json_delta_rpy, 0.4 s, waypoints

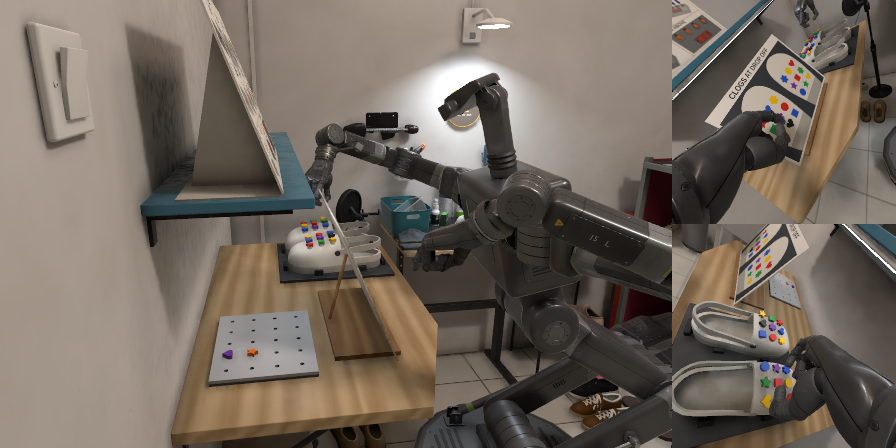R 505 -302 151, 1 2 -100, 39 92 2, 19, tips 17 23 107, 17 70 107, 6 43 74, -10 41 66, -21 39 59. L 308 314 169, 11 -11 -99, -72 68 -16, 0, tips 32 -78 94, 29 -110 121, 5 -40 64, -10 -38 59, -22 -38 54. Base. Camera 529 1081 514, -4 -96 -29, -100 5 -1

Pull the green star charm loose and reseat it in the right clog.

{"right": {"position": {"x": 37.9, "y": 40.3, "z": -0.4}, "rotation": {"roll": -0.1, "pitch": 0.1, "yaw": 2.3}, "grip": 0.20, "thumb": {"thumb_x": 0.0, "thumb_y": 0.2, "thumb_z": -0.1}, "index": {"index_x": 0.0, "index_y": 0.1, "index_z": 0.0}, "middle": {"middle_x": 0.0, "middle_y": 0.0, "middle_z": 0.1}, "ring": {"ring_x": -0.1, "ring_y": 0.0, "ring_z": -0.4}, "little": {"little_x": -0.5, "little_y": -0.1, "little_z": 0.0}}, "left": {"position": {"x": 0.2, "y": 0.3, "z": -0.1}, "rotation": {"roll": -0.1, "pitch": 0.0, "yaw": -0.1}, "thumb": {"thumb_x": -0.1, "thumb_y": 0.1, "thumb_z": 0.0}, "index": {"index_x": 0.0, "index_y": 0.2, "index_z": 0.1}, "middle": {"middle_x": 0.0, "middle_y": 0.4, "middle_z": 0.3}, "ring": {"ring_x": -0.3, "ring_y": -0.3, "ring_z": 0.1}, "little": {"little_x": 0.2, "little_y": -0.1, "little_z": 0.0}}, "base": {"forward": -24.4, "left": -18.0, "turn_left": -1.9}}
